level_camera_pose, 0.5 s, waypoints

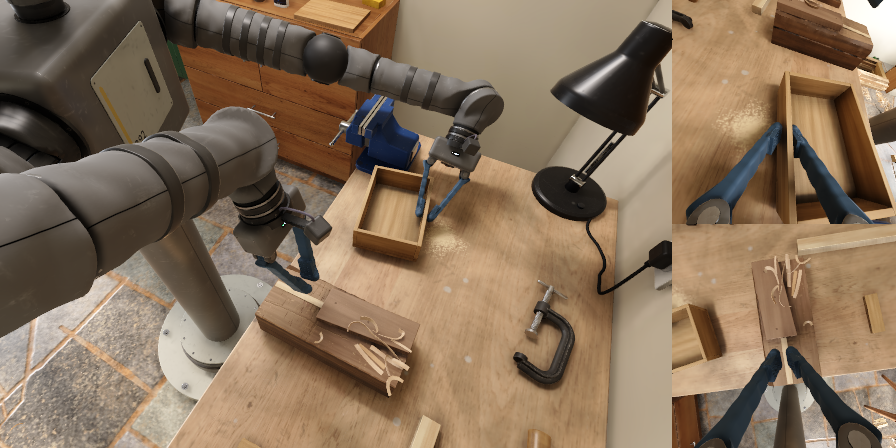R -36 521 274, 29 95 -15, -45 0 -90, 8. L 213 624 493, -37 70 -61, -90 -12 41, 8. Camera 1544, 2 80 59, 100 -3 0
R491630318529595485455500410008 L553656373463570439410488541008

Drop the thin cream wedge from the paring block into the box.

R491640320528595486454500411009 L550636370462570439410487541000
